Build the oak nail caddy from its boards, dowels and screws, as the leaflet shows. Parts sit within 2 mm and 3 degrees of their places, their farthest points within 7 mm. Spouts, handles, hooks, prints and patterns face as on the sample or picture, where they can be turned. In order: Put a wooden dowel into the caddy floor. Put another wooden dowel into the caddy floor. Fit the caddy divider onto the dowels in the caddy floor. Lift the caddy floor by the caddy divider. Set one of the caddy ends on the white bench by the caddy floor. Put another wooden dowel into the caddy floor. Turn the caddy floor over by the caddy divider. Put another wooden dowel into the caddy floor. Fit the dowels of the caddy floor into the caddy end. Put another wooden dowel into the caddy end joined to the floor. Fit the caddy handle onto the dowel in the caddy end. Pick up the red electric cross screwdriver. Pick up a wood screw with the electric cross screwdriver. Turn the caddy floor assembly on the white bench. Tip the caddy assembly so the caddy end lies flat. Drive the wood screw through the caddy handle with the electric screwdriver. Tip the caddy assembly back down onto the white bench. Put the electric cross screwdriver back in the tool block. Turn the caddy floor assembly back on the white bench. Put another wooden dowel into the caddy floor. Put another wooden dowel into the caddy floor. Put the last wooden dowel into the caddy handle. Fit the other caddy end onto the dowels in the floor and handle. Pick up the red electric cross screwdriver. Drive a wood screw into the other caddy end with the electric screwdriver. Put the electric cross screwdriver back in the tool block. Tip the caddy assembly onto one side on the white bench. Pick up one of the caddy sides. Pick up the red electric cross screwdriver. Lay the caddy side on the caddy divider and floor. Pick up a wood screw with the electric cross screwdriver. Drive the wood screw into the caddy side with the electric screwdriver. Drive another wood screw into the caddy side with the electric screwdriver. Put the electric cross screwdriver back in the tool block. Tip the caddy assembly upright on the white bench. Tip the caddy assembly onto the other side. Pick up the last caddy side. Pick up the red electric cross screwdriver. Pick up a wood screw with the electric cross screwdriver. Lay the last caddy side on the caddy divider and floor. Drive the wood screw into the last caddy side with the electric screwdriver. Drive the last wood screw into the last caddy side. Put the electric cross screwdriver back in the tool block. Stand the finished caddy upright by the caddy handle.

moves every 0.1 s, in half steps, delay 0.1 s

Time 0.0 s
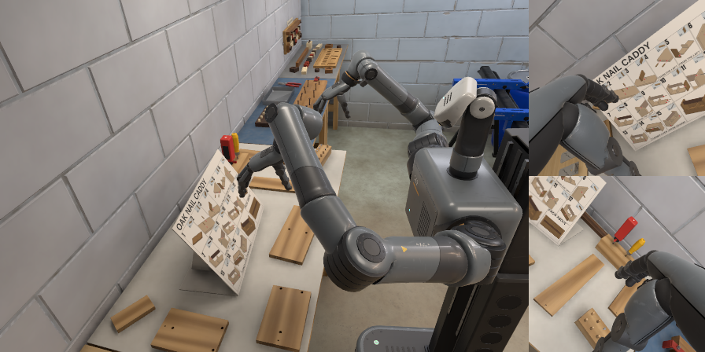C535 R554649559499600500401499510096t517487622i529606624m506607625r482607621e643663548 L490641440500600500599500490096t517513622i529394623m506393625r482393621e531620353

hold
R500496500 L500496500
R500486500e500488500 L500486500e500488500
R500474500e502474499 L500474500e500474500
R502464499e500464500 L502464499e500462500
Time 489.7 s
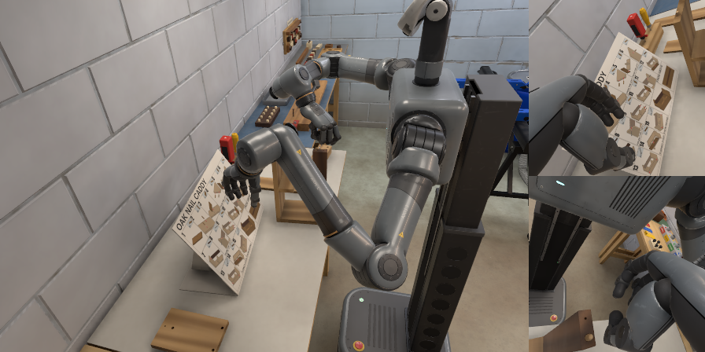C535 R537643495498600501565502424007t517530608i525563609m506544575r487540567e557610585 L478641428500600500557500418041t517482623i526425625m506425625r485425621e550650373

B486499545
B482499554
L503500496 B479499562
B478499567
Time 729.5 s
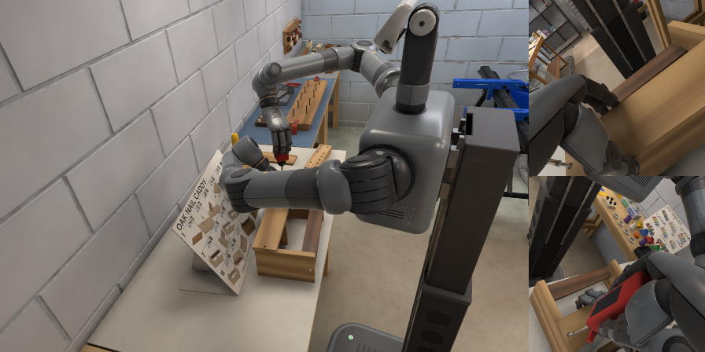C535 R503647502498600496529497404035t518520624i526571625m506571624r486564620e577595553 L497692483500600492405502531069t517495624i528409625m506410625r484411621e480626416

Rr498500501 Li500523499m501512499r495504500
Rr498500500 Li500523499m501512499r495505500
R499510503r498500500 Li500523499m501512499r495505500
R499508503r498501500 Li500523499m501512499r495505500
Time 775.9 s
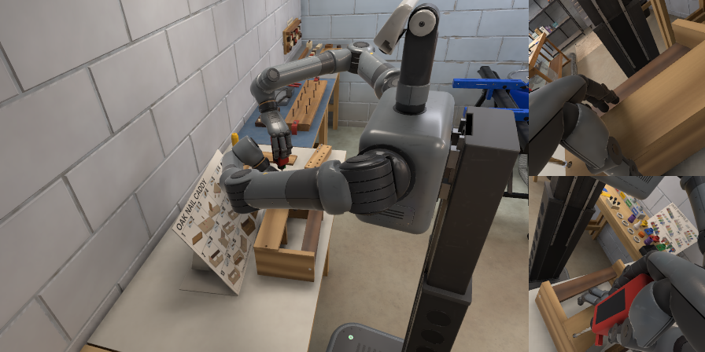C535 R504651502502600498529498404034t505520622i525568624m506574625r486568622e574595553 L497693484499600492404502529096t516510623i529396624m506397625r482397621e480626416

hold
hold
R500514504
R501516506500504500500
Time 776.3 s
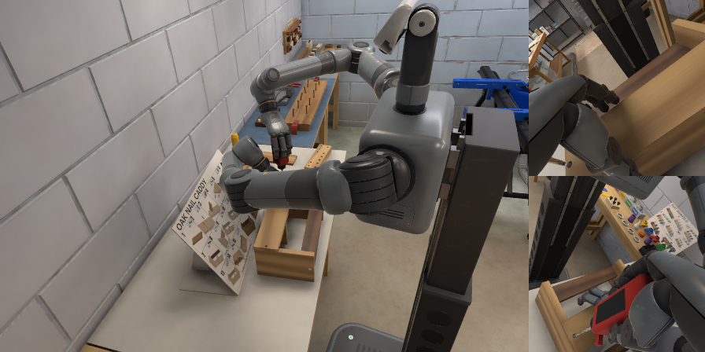C535 R504651502502600498529498404034t505520622i525568624m506574625r486568622e574595553 L497693484499600492404502529096t516510623i529397624m506397625r482397621e480626416

R501520506
R502522508500504500500
R502524508497502499500
R502526508
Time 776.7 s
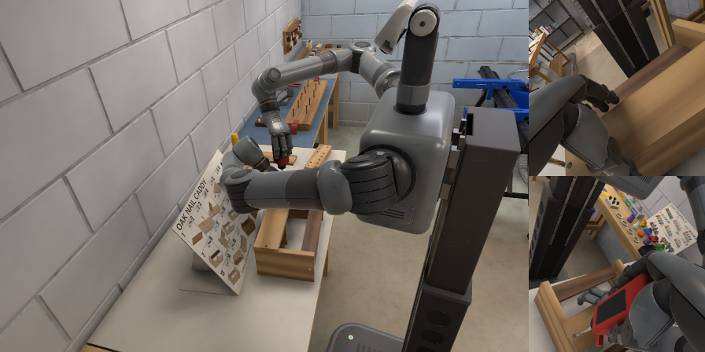C535 R504651502501600497529496404033t504520622i525567624m506574625r486568622e575596553 L498692483499600493404502529096t516510623i529397624m506397625r482397621e480626416

R502526508499504498500
R502528508
hold
R499530507
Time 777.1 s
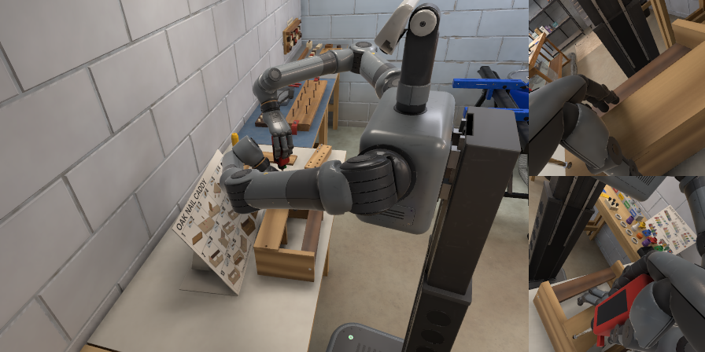C535 R505651503500600496529496404033t502520621i525566624m506574625r486568622e576596553 L498693483499600493404502529096t516510623i529397624m506397625r482397621e480626416

hold
R499530507
hold
R499530507
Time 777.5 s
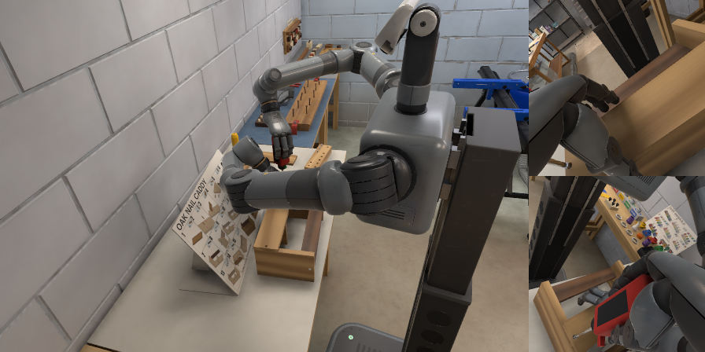C535 R505652503500600496529496404033t501520621i525566624m506574625r486568622e576596553 L498693483499600493404502529096t516510623i529397624m506397625r482397621e480626416

hold
R498530505501504497500
R498532505
hold
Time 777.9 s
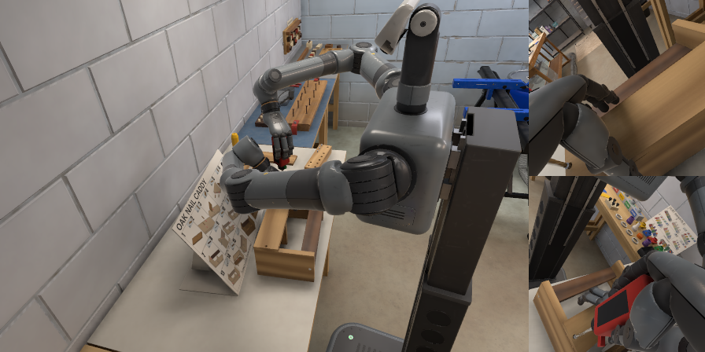C535 R505652503500600496530496405033t501520621i525566623m506574625r486568622e576596553 L498692483499600493404502529096t516510623i529397624m506397625r482397621e480626416

R499532507
hold
R497532508
R497532508
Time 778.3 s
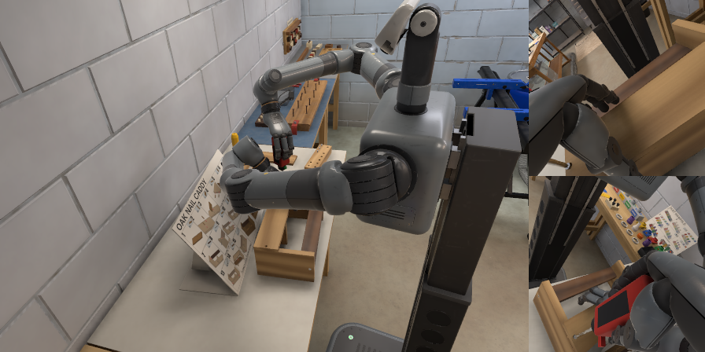C535 R505652503500600496530496405033t500520621i525565623m506574624r486568622e576596553 L498692483499600493404501529096t516510623i529397624m506397625r482397621e480626416

Rt521551477i498474489
R499534507
hold
R497534508
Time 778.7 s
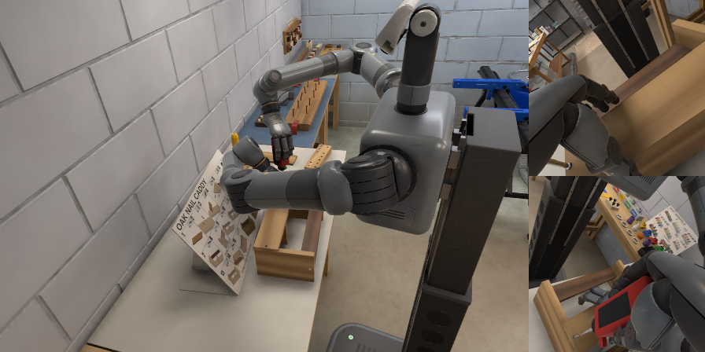C535 R505653503500600495530496405032t498520620i525564623m506574624r485569622e576596553 L498692483499600493404501529096t516510623i529397624m506397625r482397621e480626416

hold
R497534508
hold
R498534510
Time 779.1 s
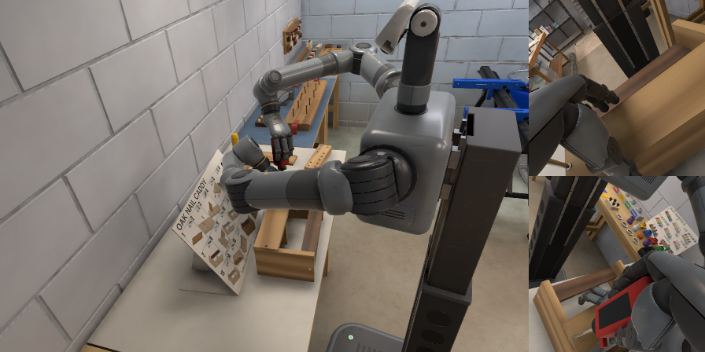C535 R505653502500600495530496405031t497520620i525563623m506574624r485569622e576597553 L498692483499600493404501529096t516510623i529397624m506397625r482397621e480626416

R498534510
R497534508
R497536508
hold
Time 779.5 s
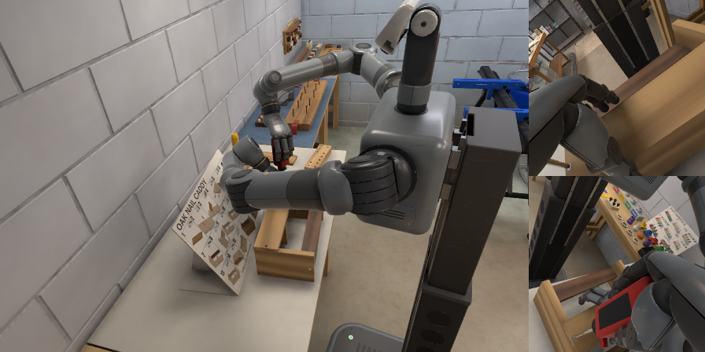C535 R505653502500600495530495405031t497520620i525563623m506574624r485569622e576597553 L498692483499600493404501529096t516510623i529397624m506397625r482397621e480626416

hold
R496536511t525551479r501490497
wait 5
L494504505
L492506506
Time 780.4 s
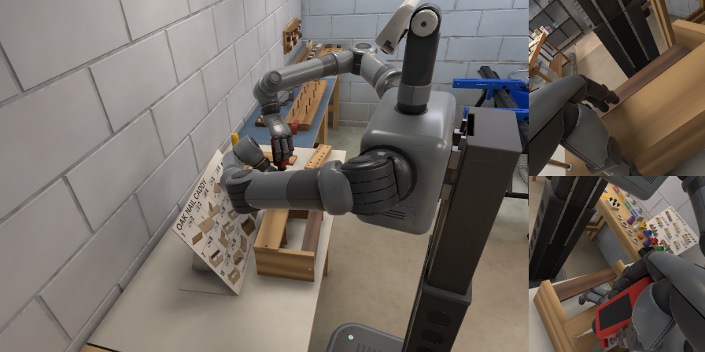C535 R505654502500600495530495405031t495520619i525562622m506573624r486568621e576597553 L498692483499600493404501529096t516510623i529397624m506397625r482397621e480626416

hold
hold
hold
R497532508 L495502504499498498500
R497526508501504497500 L494500505501498497500
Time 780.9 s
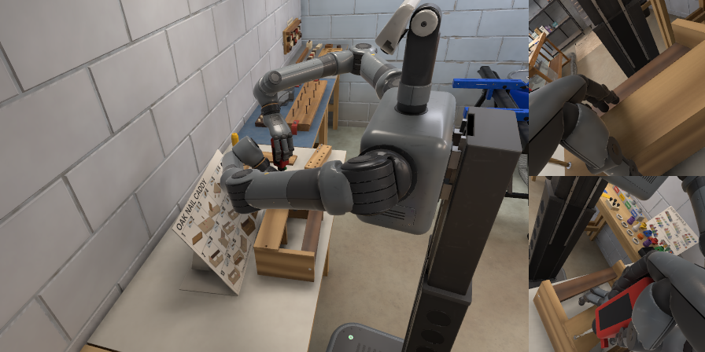C535 R505654502500600495530495405031t495520619i525562622m506573624r486568621e576597553 L498693483499600493404502529096t516510623i529397624m506397625r482397621e480627416

R498514505 L494494505505500496500
R499500503502502499500 L495488503509502491500
R498484501501502502500e509484500 L493482499514502484500
R499466498 L494476496519500480500
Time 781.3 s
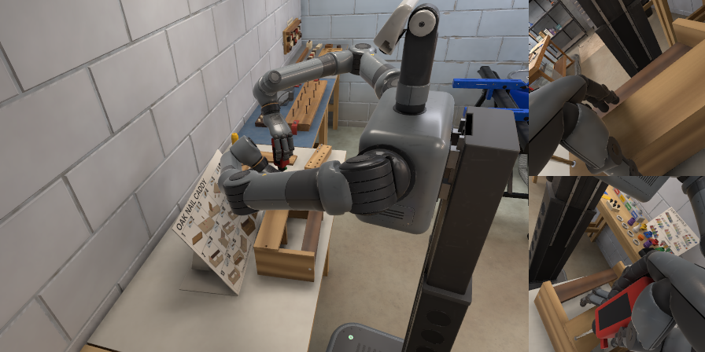C535 R505653503501600495531495405032t498520620i525563623m506573624r486568621e576597553 L497691484503600496404504529096t516510623i529397624m506397625r482397621e479627414

R500454496 L496472493520500477500
R502454495t517553477i498473488m500481494 L496472493519502475500
R501466497 L497478495516504474500
R501478502t515552477 L497484499513504476500
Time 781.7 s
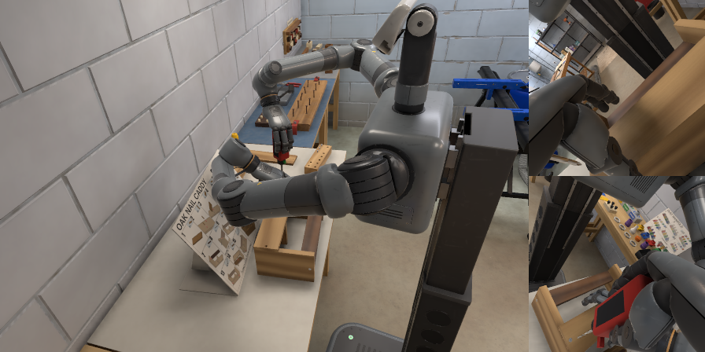C535 R505644502500600495530496405033t503519621i525565624m506573625r486566621e577593553 L496684483522597512407518532096t516510623i529397624m506397625r482397621e477630406

L498492501509502482500
R500496500 L498496501505502491500
L501498497503500496500
Rt516552478r501493498
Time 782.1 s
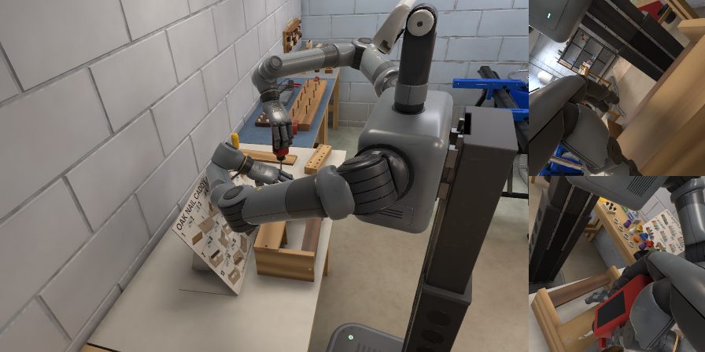C535 R505642503500600495530495405033t501519621i525565624m506573625r486566621e577592553 L496682484533593517410526535096t516510623i529397624m506397625r482397621e477631405

L501500497500500500500
hold
R499500503t517551478m500480493
R499500512498502501500
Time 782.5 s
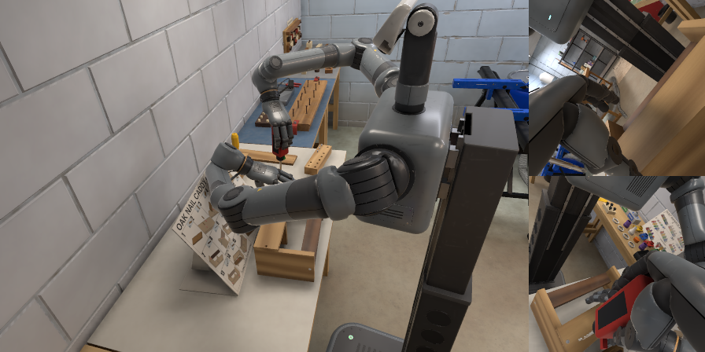C535 R505642502500600495530496405032t498520620i525564624m506573625r486567622e577592553 L496682484534593517410526535096t516510623i529397624m506397625r482397621e477631405

R496502524498506501500
R493504546498512501500
R490508567496516502500t518550479
R491512587494520501500e526500503
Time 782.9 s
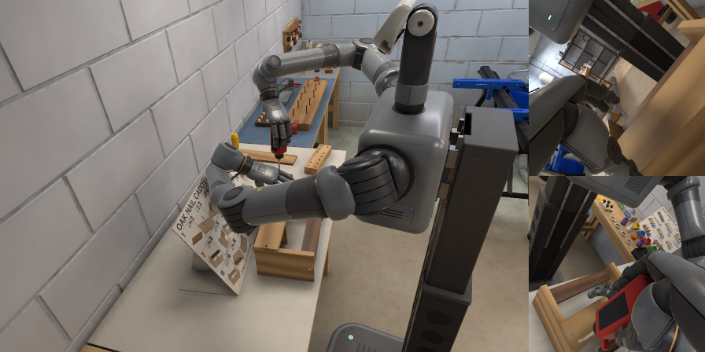C535 R504643510499600494524494403031t497520620i525563624m506573625r486568622e581593554 L496682483534593517410526535096t516510623i529397624m506397625r482397621e477631405

R495514598494524501500e528498502
R503516601496526502500e528500502
R511518599496526502500e528504502
R519518598496526500500e530504501
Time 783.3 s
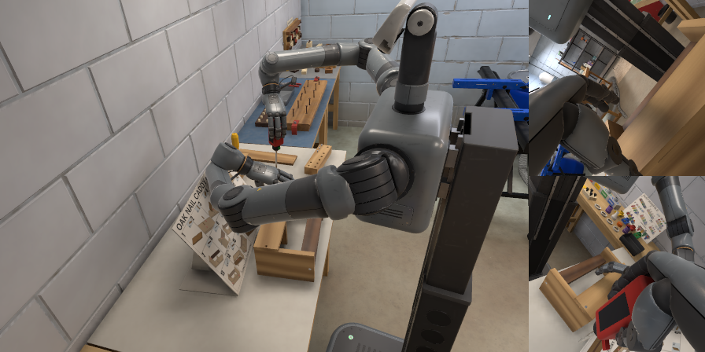C535 R503647531497599489505490401031t495520619i525563624m506573625r486568622e587593554 L496682484534593517410526535096t516510623i529397624m506397625r482397621e477632405

R527518596497524499500e527500500
R532520593499524498500
R538520591499526498500
R543518588500526500500
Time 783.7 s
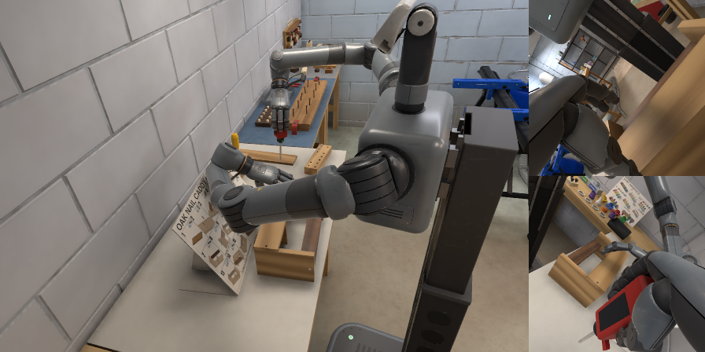C535 R509652552496599487486487402031t495520619i525563624m506573625r486568622e592594554 L496682484534593517410526535096t516510623i529397624m506397625r482397621e477631405

R549516587502524499500
R554516583501524497500
R557516579501524497500
R562516577503524496500
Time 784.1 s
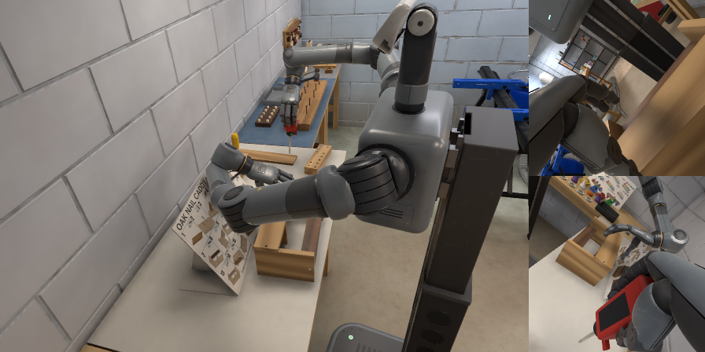C535 R520656571494599488468487406031t495520619i525563624m506573625r486568622e598594554 L496682484534593517410526535096t516510623i529397624m506397625r482397621e477631405

R566514575503524496500e519494497
R570512570505524496500e517490498
R573508567505524496500
R571510559504522494500
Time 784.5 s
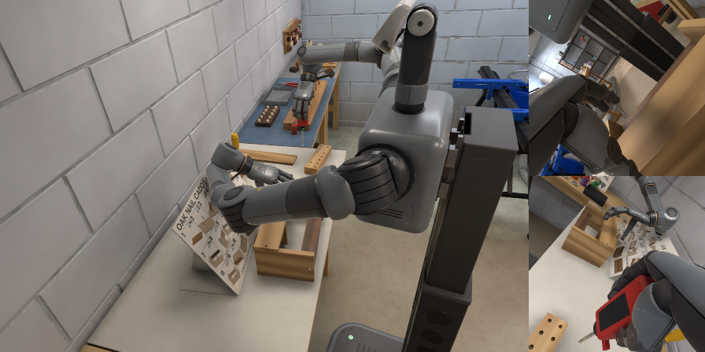C535 R532659586495599490453489413031t495520619i525563624m506573625r486568622e601593553 L496682484534593517410526535096t516510623i529397624m506397625r482397621e477631405

R562514550505520496500
R544522534503514496500
R528528522501508497500
R513532509
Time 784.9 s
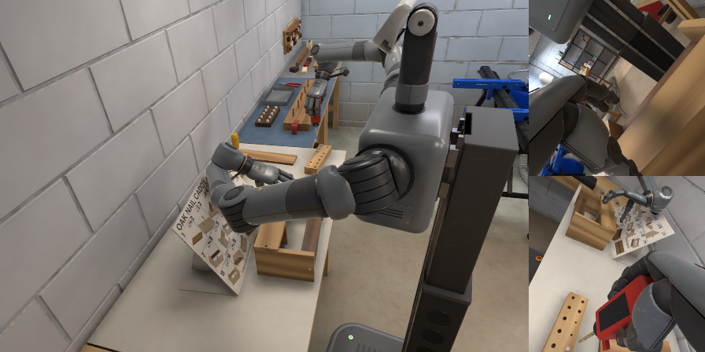C535 R546663598497600492440492420031t495520619i525563624m506573625r486568622e604594553 L496682484534593517410526535096t516510623i529397624m506397625r482397621e477631405

R503530501
R499520498t521550480m500479493
R501510497
R501504497
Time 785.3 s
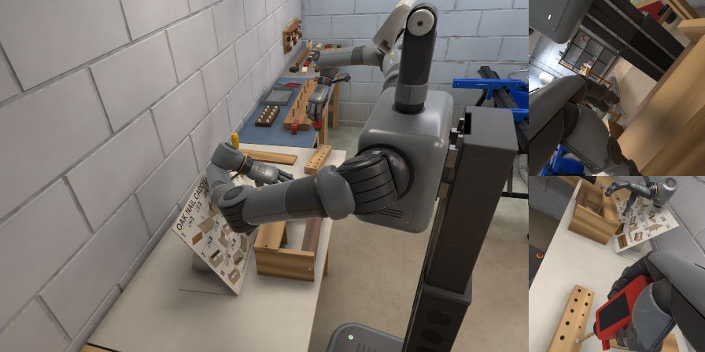C535 R547670599497600492439492421031t496520620i525563624m506573625r486568622e602597553 L496682484534593517410526535096t516510623i529397624m506397625r482397621e477631405

hold
hold
hold
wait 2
R499494498
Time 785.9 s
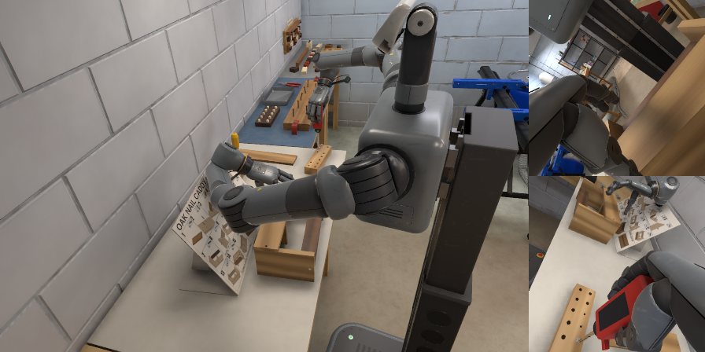C535 R547671599498600492439493421031t496520620i525563624m506573625r486568622e602597553 L496682484534593517410526535096t516510623i529397624m506397625r482397621e477631405

hold
hold
hold
E491500
E468500
